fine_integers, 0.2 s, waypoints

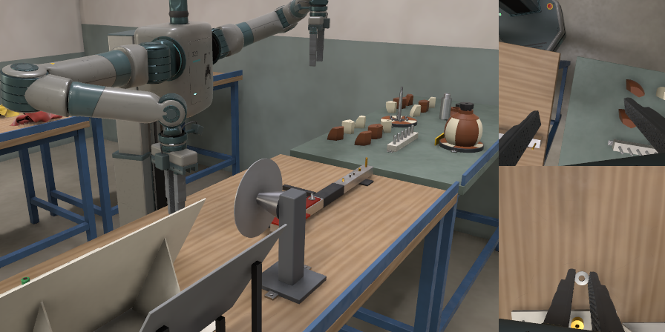R 286 -551 114, -1 -1 -100, 88 -47 0, 20. L 447 375 370, 0 0 -100, 0 100 0, 128. Base. Camera 830 -1604 648, -30 89 -33, 95 31 -1
28580,-55107,11390,26906,16199,-138,2025,44687,37530,37028,4,-31396,-27,12800,0,0,0

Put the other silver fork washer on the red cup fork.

37777,-44694,11390,26873,16354,-18,0,44665,37549,37024,5,-31409,-1,12800,16,-28,1
